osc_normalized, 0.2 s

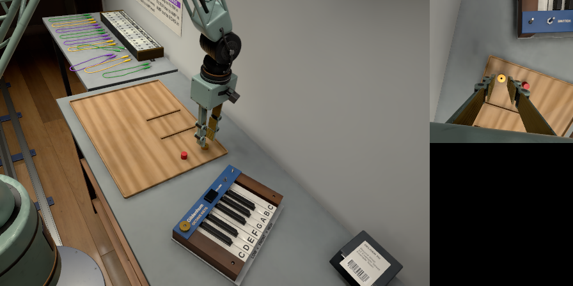R 677 -98 63, 0 0 -100, -100 -10 0, 38. Base. Camera 142 -604 732, 55 48 -69, 74 -66 13

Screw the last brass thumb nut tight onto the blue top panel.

[0.000, 0.000, -0.025, 0.000, 0.000, 0.008, 0.57, 0.000, 0.000, 0.000]
